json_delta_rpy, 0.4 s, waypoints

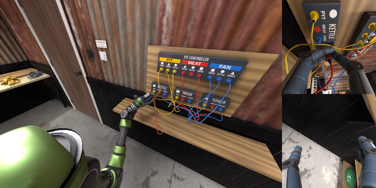R 383 -244 738, 85 -24 -47, 23 -63 74, 126, tips 0 -75 146, 12 74 147, -12 74 147. L 658 221 1108, 86 -51 9, -14 -7 99, 0, tips 0 9 145, 12 2 142, -12 -12 146. Base. Head 27 34. Camera 110 41 1515, 73 38 -57, 46 -89 0

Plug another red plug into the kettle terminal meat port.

{"right": {"thumb": {"thumb_x": 0.0, "thumb_y": 0.1, "thumb_z": 0.0}, "index": {"index_x": 0.0, "index_y": -0.1, "index_z": 0.0}, "middle": {"middle_x": 0.0, "middle_y": -0.1, "middle_z": 0.0}}, "left": {"position": {"x": 65.7, "y": -4.3, "z": -22.4}, "rotation": {"roll": -1.7, "pitch": 1.1, "yaw": -3.2}, "thumb": {"thumb_x": 0.0, "thumb_y": -26.4, "thumb_z": -16.2}, "index": {"index_x": 0.0, "index_y": 11.1, "index_z": -6.8}, "middle": {"middle_x": 0.0, "middle_y": 28.0, "middle_z": -14.5}}, "base": {"forward": 0.2, "left": -0.1, "turn_left": 0.0}}
